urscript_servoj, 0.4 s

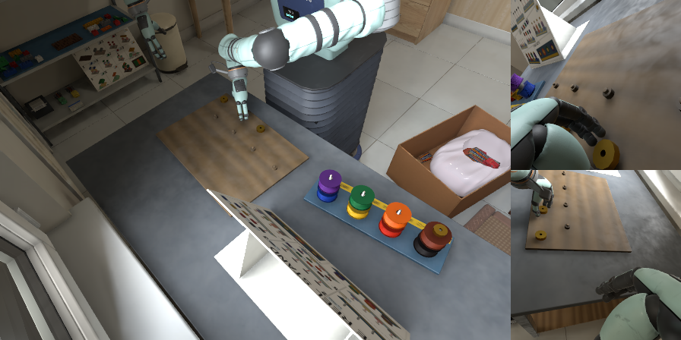R joints 40 94 -25 105 143 -94 12, 423 -367 901, -45 -3 -89, 64 69 -34, 81, tips 13 -10 103, 18 89 104, 3 90 105. L joints 107 9 -101 99 -142 123 -49, 384 -27 762, 0 0 -100, -50 -87 0, 38, tips 13 -14 104, 20 -65 106, 5 -65 105. Torso joints 161. Base. Camera 873 617 1500, -38 -47 -80, -72 70 -7
servoj([0.6991, 1.6422, -0.4287, 1.8316, 2.5018, -1.6322, 0.2093]) # right
rq_move(0) # right
set_thumb([0.013, -0.010, 0.103]) # right
set_index([0.018, 0.089, 0.104]) # right
set_middle([0.003, 0.090, 0.105]) # right
servoj([1.8672, 0.1599, -1.7597, 1.7292, -2.4716, 2.1498, -0.8576]) # left
rq_move(133) # left
set_thumb([0.013, -0.014, 0.104]) # left
set_index([0.020, -0.065, 0.106]) # left
set_middle([0.005, -0.065, 0.105]) # left
set_torso([0.161])
set_base([0.000, 0.000, 0.0000])

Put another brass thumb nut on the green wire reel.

servoj([1.8662, 0.1592, -1.7601, 1.7292, -2.4722, 2.1493, -0.8564]) # left
rq_move(174) # left
set_thumb([0.013, -0.021, 0.104]) # left
set_index([0.020, -0.057, 0.105]) # left
set_middle([0.005, -0.059, 0.105]) # left
